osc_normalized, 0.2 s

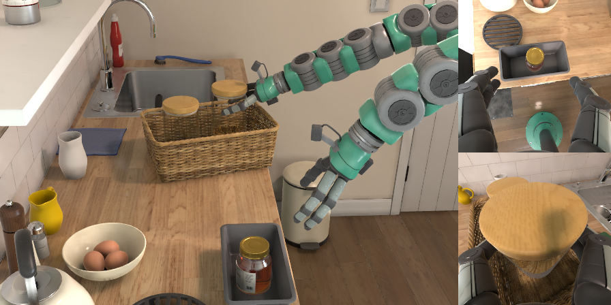R 840 -403 164, 90 -3 -44, -4 -100 0, 91, tips 0 -55 146, 12 52 147, -12 54 147. L 649 173 217, 57 -3 -82, -5 -100 0, 116, tips 0 67 146, 12 -66 146, -12 -66 146. Camera 717 1039 745, 8 -89 -45, -100 -9 0

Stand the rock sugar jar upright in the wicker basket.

[0.001, 0.001, -0.144, 0.000, 0.000, 0.000, -0.21, 0.000, 0.000, 0.000, 0.000, 0.000, 0.000, 0.000, 0.000, 0.000, 0.000, 0.001, 0.000, 0.000, 0.000, 0.000, -0.83, 0.000, 0.000, 0.000, 0.000, 0.000, 0.000, 0.000, 0.000, 0.000]
